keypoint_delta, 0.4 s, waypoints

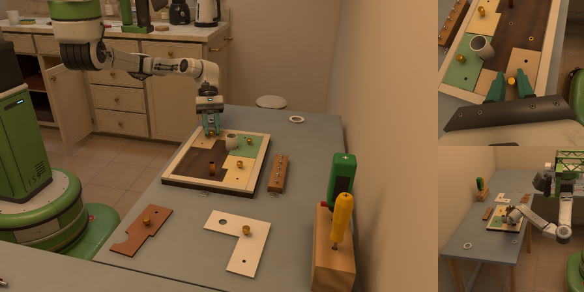R -26 515 1037, 9 74 -67, -99 0 -14, 28. Base. Camera 560, 0 48 88, 100 0 0

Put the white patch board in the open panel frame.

R499468506513501501486501498
